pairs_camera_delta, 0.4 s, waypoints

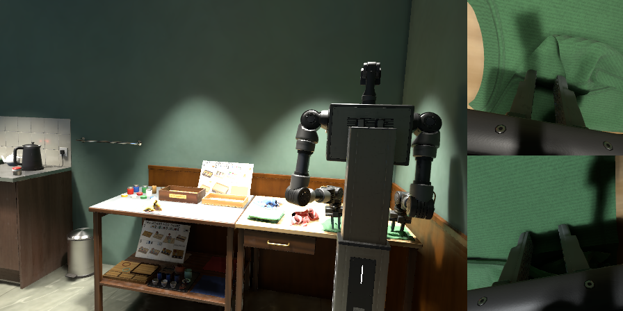R 913 432 1814, -5 96 27, 97 11 -23, 33. L 592 411 1870, 11 97 23, 96 -4 -28, 22. Base. Camera 1423, 3 -99 -12

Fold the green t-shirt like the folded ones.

R: position x=-10 y=+5 z=-40 rotation rx=-0.4 ry=-0.1 rz=+0.6 | L: position x=-10 y=+5 z=-38 rotation rx=-1.0 ry=+0.0 rz=-1.2 grip=+1 | base forward=+0 left=+0 turn_left=+0.0
